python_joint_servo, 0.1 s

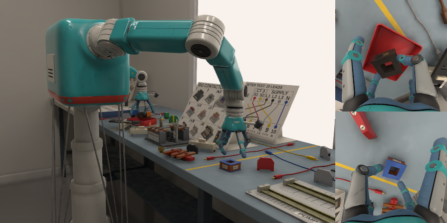R joints 64 75 -94 98 86 -56 -125, 417 -420 65, 0 0 -100, -96 29 0, 48, tips 0 -31 123, 96 0 109, 0 30 123, -90 0 114. L joints 46 74 -66 88 -97 67 -59, 440 478 71, 1 0 -100, 14 -99 0, 54, tips 0 24 123, 76 0 122, 0 -43 123, -76 0 122. Torso joints 542. Base. Camera -297 -1329 381, 44 88 -15, 89 -45 0
right.servo_j([1.126, 1.310, -1.637, 1.718, 1.503, -0.971, -2.190])
right.gripper.move(0.048)
right.move_thumb(0.000, -0.031, 0.123)
right.move_index(0.096, 0.000, 0.109)
right.move_middle(0.000, 0.030, 0.123)
right.move_ring(-0.090, 0.000, 0.114)
left.servo_j([0.796, 1.299, -1.143, 1.530, -1.687, 1.164, -1.024])
left.gripper.move(0.054)
left.move_thumb(0.000, 0.024, 0.123)
left.move_index(0.076, 0.000, 0.122)
left.move_middle(0.000, -0.043, 0.123)
left.move_ring(-0.076, 0.000, 0.122)
torso.move(0.542)
base.move(0.000, 0.000, 0.000)

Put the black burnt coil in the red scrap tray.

right.move_ring(-0.094, 0.000, 0.110)
left.servo_j([0.790, 1.291, -1.146, 1.520, -1.693, 1.156, -1.026])
left.gripper.move(0.039)
left.move_thumb(0.000, 0.012, 0.117)
left.move_index(0.076, 0.000, 0.121)
left.move_middle(0.000, -0.022, 0.119)
left.move_ring(-0.076, 0.000, 0.121)
